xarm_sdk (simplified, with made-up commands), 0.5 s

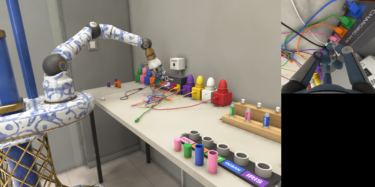R 702 35 99, 39 0 -92, 92 0 39, 16, tips 0 28 102, 9 -1 144, -10 0 144. Base. Camera -63 -1060 360, 47 85 -26, 86 -50 -7
arm.set_servo_cartesian([702.3, 35.0, 98.8, 157.0, 0.3, 90.1])
arm.set_gripper_position(95)
arm.move_thumb(0.0, 28.2, 102.4)
arm.move_index(9.2, -0.8, 144.2)
arm.move_middle(-10.4, -0.4, 144.4)
base.move(0.0, 0.0, 0.0)

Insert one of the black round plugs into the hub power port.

arm.set_servo_cartesian([722.1, 34.6, 96.1, 157.4, 0.1, 90.6])
arm.set_gripper_position(100)
arm.move_thumb(0.0, 28.1, 102.4)
arm.move_index(-10.0, -3.0, 134.0)
arm.move_middle(9.6, -4.7, 133.1)
base.move(0.1, 0.0, 0.0)
